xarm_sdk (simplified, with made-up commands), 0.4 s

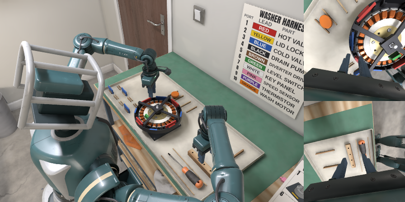R 407 -233 157, 0 1 -100, -100 -1 0, 46. L 462 217 121, 0 0 -100, -82 -58 0, 26. Base. Camera 19 -561 878, 36 65 -67, 83 -55 -7
right.set_servo_cartesian([407.0, -232.9, 156.5, 179.8, 0.5, -89.3])
right.set_gripper_position(353)
left.set_servo_cartesian([462.4, 217.2, 121.1, 179.9, -0.1, -54.8])
left.set_gripper_position(200)
base.move(0.0, 0.0, 0.0)

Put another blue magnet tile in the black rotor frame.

right.set_servo_cartesian([406.9, -232.8, 156.5, 179.8, 0.5, -89.3])
left.set_servo_cartesian([374.2, 281.3, 116.5, 179.6, 0.0, -81.1])
base.move(0.1, -0.1, 0.0)
